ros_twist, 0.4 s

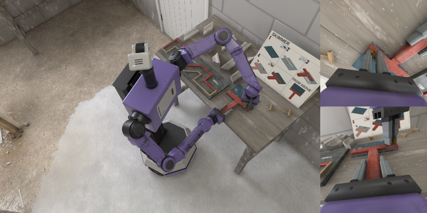R 422 230 868, 38 91 -17, 92 -39 0, 38. L 526 292 885, 1 1 -100, -99 -13 -1, 17. Base. Camera 577 -523 2266, -35 36 -87, 86 49 -14

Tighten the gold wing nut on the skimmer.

right_twist: {linear: {x: 0.000, y: 0.000, z: 0.000}, angular: {x: 0.00, y: 0.00, z: 0.00}}
right_gripper: {position: 0.000}
left_twist: {linear: {x: -0.001, y: 0.001, z: 0.000}, angular: {x: 0.00, y: 0.01, z: -0.05}}
left_gripper: {position: 0.000}
cmd_vel: {linear: {x: 0.000, y: 0.000}, angular: {z: 0.000}}
